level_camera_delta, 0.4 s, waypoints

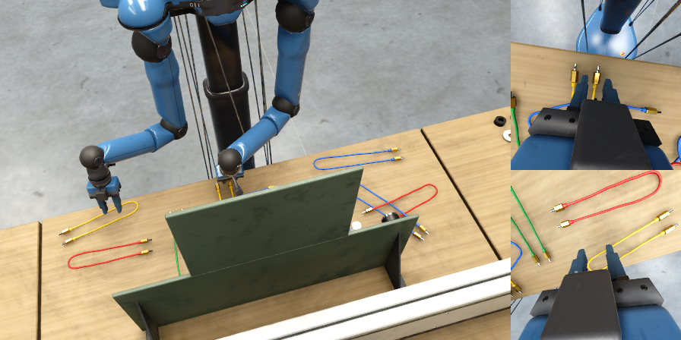R -562 1341 794, 2 97 -26, -100 0 -7, 37. L -177 1420 954, -12 94 31, 98 5 21, 29. Base. Camera 1473, -5 82 57, 100 6 0

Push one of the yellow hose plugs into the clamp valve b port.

R500500500 L501535499505502495500 B500500500
